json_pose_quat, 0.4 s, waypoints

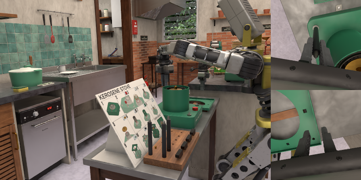R 343 -349 868, 0 0 -100, -1 -100 0, 26. L 514 -30 946, 0 0 -100, -92 40 0, 15. Base. Camera 35 1324 1207, 44 -87 -20, -90 -44 -4
{"right": {"position": [0.343, -0.349, 0.868], "rotation": [0.001, 1.000, -0.003, -0.001], "gripper": 0.026}, "left": {"position": [0.514, -0.030, 0.946], "rotation": [0.002, 0.547, -0.837, 0.000], "gripper": 0.015}, "base": [0.000, 0.000, 0.000]}

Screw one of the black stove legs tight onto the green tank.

{"left": {"position": [0.515, -0.032, 0.943], "rotation": [0.001, 0.144, -0.990, -0.001], "gripper": 0.000}}
